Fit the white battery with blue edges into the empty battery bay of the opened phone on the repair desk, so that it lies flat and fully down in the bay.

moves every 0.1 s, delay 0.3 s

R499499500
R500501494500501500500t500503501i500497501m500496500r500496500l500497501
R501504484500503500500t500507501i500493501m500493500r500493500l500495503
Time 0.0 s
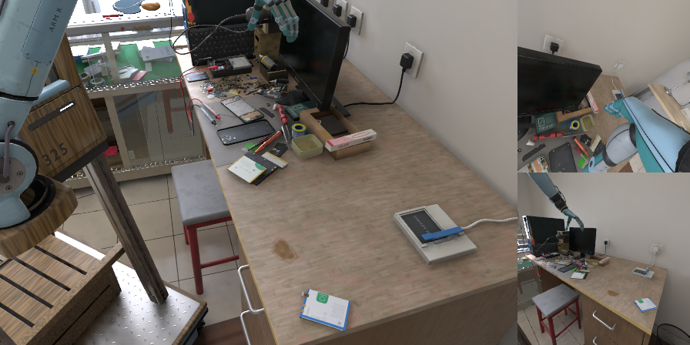C541 R507593495500600500589500454096t515488623i521606624m504606625r487607622l472604602e429521427

R503509472500505500500t500510501i500490501m500490500r500490500l500493504
R504513461500508500500t500506500i500495500m500495500r500495500
R506517451500511500500t500505500i500496500m500495500r500495500l500498501
R507519443500513500500t500506501i500497500m500498500l500498501
R507521438500515500500t500519501i500490501m500494500
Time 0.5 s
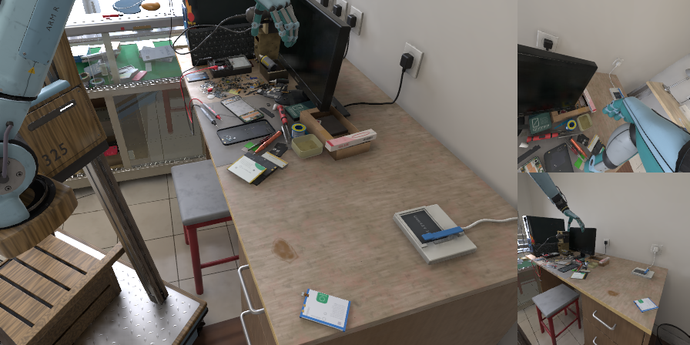C541 R508594491500600500588500452088t515495624i521598626m504599625r488599622l472599605e429520425

R508522435500517500500t500501500i500501500m500499500r500499500
R507522435500519500500t500508500i500496500m500497500
R508523434500520500500t500491499i500503499m500501500
R508523435500520500500
R508522434499521500500
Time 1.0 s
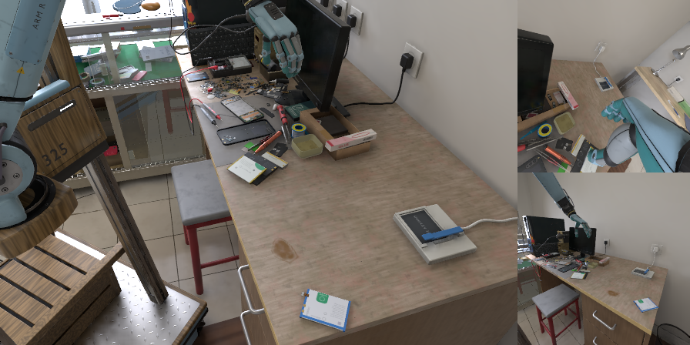C541 R512603465500600500576500435070t515507625i521591626m504593625r488594622l472595607e428516417

R508522435499521500500
R508523435499522500500i500501500
R508523435500522500500
R508523435500523500500
R507523434500523500500
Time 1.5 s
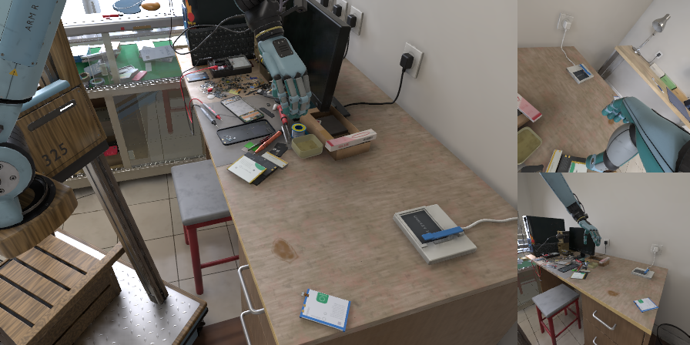C541 R516613439500600500553500415077t515501624i521593625m504593625r488594622l472595607e431515412

R508523435500523500500
R508523435499522500500
R508523435499522500500
R508524435499521500500e525513483
R507524436500520500500
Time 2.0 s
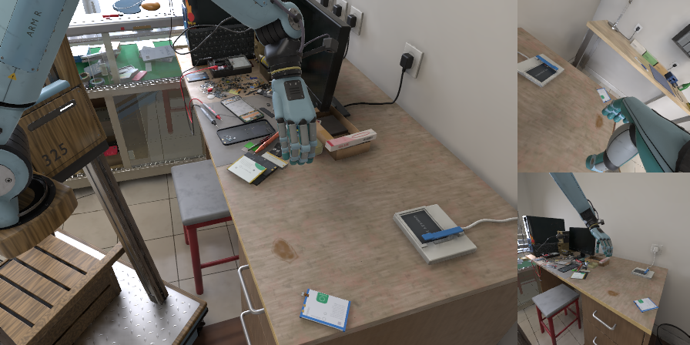C541 R521623412500600501524501403078t515501624i521593625m504593625r488594622l472595607e438517407

R508526436500520500500
R508527437500519500500
R508529438500518500500
R507531438500517500500
R507533440500516499500
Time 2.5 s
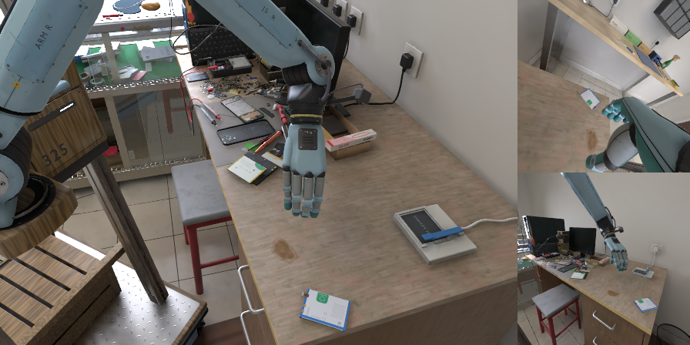C541 R525634385500600500494500400078t515501624i521593625m504593625r488594622l472595607e448523401

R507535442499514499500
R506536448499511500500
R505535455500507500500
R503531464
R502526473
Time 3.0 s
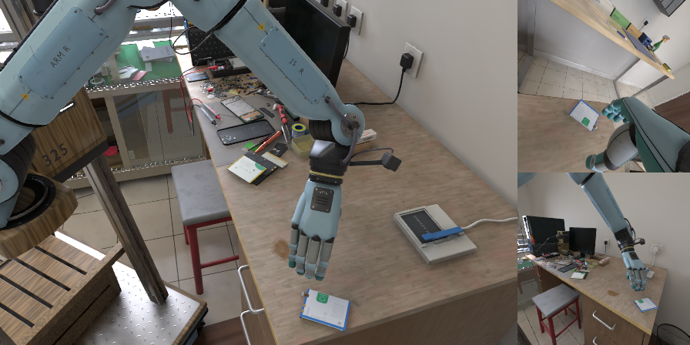C541 R529648361500600500471500404078t515501624i521593625m504593625r488594622l472595607e461532394

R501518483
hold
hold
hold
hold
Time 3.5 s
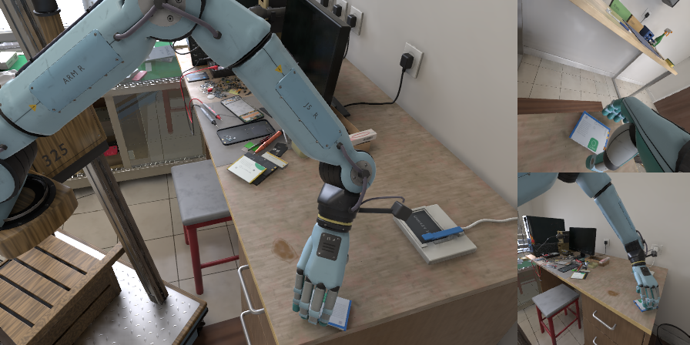C541 R531659348500600501467500406078t515501624i521593625m504593625r488594622l472595607e469541388

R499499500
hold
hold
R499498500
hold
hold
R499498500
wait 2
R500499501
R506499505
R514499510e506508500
